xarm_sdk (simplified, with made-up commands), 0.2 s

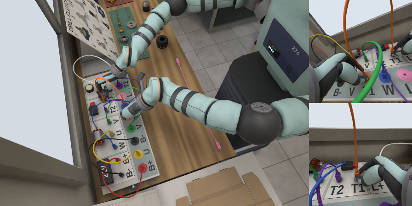R 753 -139 48, 30 62 -72, 90 -43 0, 0, tips 12 33 104, 13 51 106, 5 37 52. L 678 -30 74, 16 -34 -93, -90 -43 0, 8, tips 13 -25 105, 13 -53 106, 5 -37 63. Base. Camera 649 290 746, -11 -44 -89, -95 30 -3
right.set_servo_cartesian([752.5, -138.9, 48.3, 179.8, -43.8, 64.6])
right.set_gripper_position(0)
right.move_thumb(12.0, 33.2, 103.6)
right.move_index(13.3, 50.6, 105.8)
right.move_middle(5.2, 37.4, 52.5)
left.set_servo_cartesian([677.7, -30.5, 73.9, -179.8, -22.2, -64.9])
left.set_gripper_position(80)
left.move_thumb(12.8, -24.8, 104.6)
left.move_index(12.9, -53.2, 106.1)
left.move_middle(5.2, -36.7, 62.6)
base.move(0.0, 0.0, 0.0)

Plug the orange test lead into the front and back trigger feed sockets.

right.set_servo_cartesian([752.7, -138.8, 47.1, 180.1, -44.0, 64.5])
right.set_gripper_position(6)
right.move_thumb(17.6, 66.4, 83.4)
right.move_index(21.0, 13.9, 82.8)
right.move_middle(5.2, 37.5, 52.5)
left.set_servo_cartesian([679.1, -31.8, 72.2, -179.8, -22.2, -64.9])
left.set_gripper_position(0)
left.move_thumb(12.8, -29.8, 104.6)
left.move_index(13.9, -45.4, 105.1)
left.move_middle(5.2, -36.9, 62.7)
base.move(0.1, 0.0, 0.0)
